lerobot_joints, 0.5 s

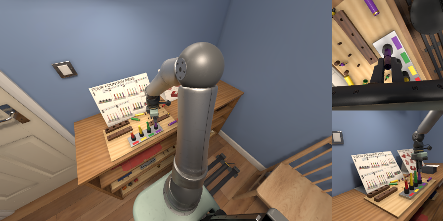R joints 41 17 33 122 -13 44 117, 436 -83 123, 0 0 -100, -90 44 0, 12. Torso joints 476. Base. Camera 1 107 689, 59 -37 -71, -53 -85 0
{"j1.pos": 41.2, "j2.pos": 17.1, "j3.pos": 33.3, "j4.pos": 122.4, "j5.pos": -13.4, "j6.pos": 44.2, "j7.pos": 116.6, "grip.pos": 11, "t1.pos": 476.1, "forward.pos": 0.0, "left.pos": 0.0, "turn_left.pos": 0.0}

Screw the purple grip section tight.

{"j1.pos": 35.1, "j2.pos": 16.0, "j3.pos": 26.1, "j4.pos": 122.4, "j5.pos": -9.7, "j6.pos": 43.6, "j7.pos": 147.0, "grip.pos": 9, "t1.pos": 476.0, "forward.pos": 0.0, "left.pos": 0.2, "turn_left.pos": 0.0}
